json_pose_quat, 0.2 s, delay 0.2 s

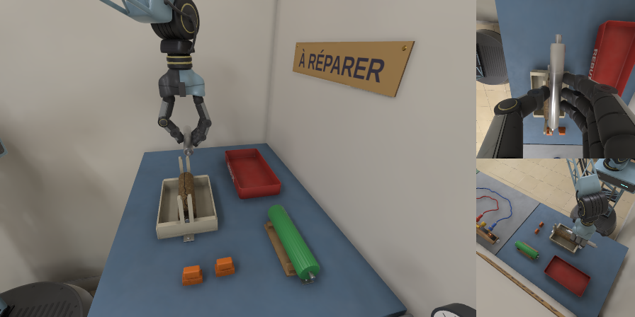R 714 101 175, 1 1 -100, 100 2 1, 17, tips 0 -21 175, 30 19 178, 0 19 178, -30 19 178. Camera 735 -490 405, 19 87 -46, 98 -20 2
{"arm": {"position": [0.714, 0.101, 0.175], "rotation": [0.002, 0.698, 0.716, 0.006], "gripper": 0.017, "thumb": [0.000, -0.021, 0.175], "index": [0.030, 0.019, 0.178], "middle": [0.000, 0.019, 0.178], "ring": [-0.030, 0.019, 0.178]}}

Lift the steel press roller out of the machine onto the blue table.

{"arm": {"position": [0.727, 0.196, 0.141], "rotation": [0.002, 0.698, 0.716, 0.008], "gripper": 0.002, "thumb": [0.000, 0.009, 0.160], "index": [0.030, 0.003, 0.171], "middle": [0.000, 0.004, 0.171], "ring": [-0.030, 0.003, 0.171]}}
